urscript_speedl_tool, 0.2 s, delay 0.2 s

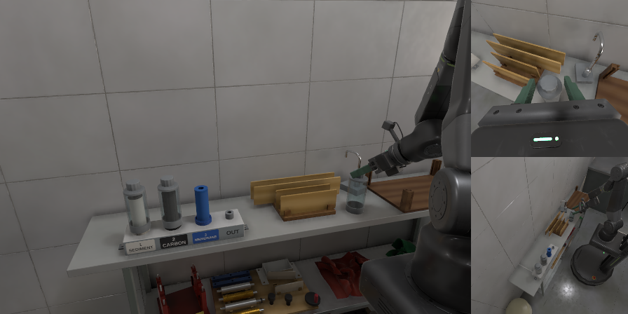R 386 359 821, -49 63 61, 78 0 62, 59. Base. Camera 500, -1 34 94, 100 3 0

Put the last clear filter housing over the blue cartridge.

speedl(in_tool([-0.002, -0.003, 0.002, -0.03, 0.01, -0.03]), a=5)
rq_move(195)
set_base([0.000, 0.000, 0.00])
